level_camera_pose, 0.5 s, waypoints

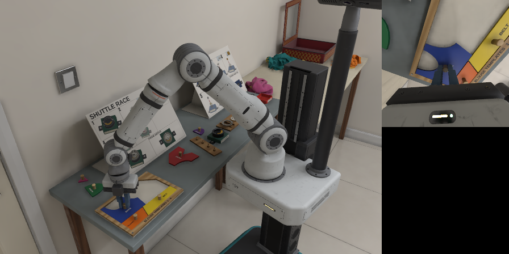R -261 812 837, -1 100 0, 99 1 -10, 13. Base. Camera 844, -2 51 86, 100 3 0
R435703459499600500599501490013 B500500500

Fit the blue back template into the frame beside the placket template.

R435703459499600500599500490028
